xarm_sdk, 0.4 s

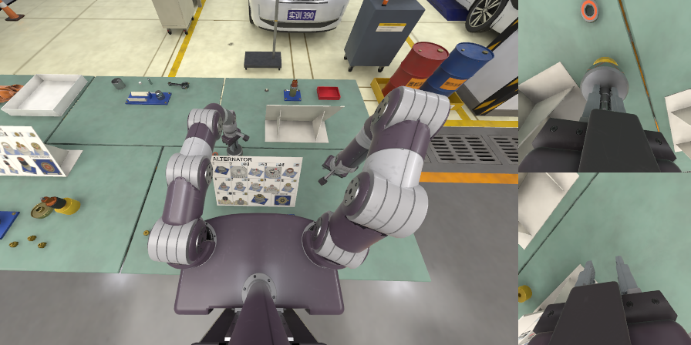R 395 -327 221, 37 -15 -92, -58 -81 -10, 41. L 584 141 129, -1 0 -100, 79 -61 -1, 20. Base. Head 0 62. Camera 10 0 918, 47 0 -88, 0 -100 0
right.set_servo_cartesian([395.0, -327.4, 220.8, -173.9, -22.9, -37.8])
right.set_gripper_position(368)
left.set_servo_cartesian([584.1, 140.5, 128.6, -179.6, 0.4, 52.1])
left.set_gripper_position(177)
base.move(0.0, 0.0, 0.0)
head.move(0.1, 61.9)

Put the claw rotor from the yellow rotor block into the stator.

right.set_servo_cartesian([395.3, -327.5, 220.5, -173.8, -22.9, -37.8])
left.set_servo_cartesian([585.3, 140.4, 135.5, -179.7, 0.3, 52.1])
left.set_gripper_position(3)
base.move(0.1, 0.0, 0.0)
head.move(0.0, 61.9)
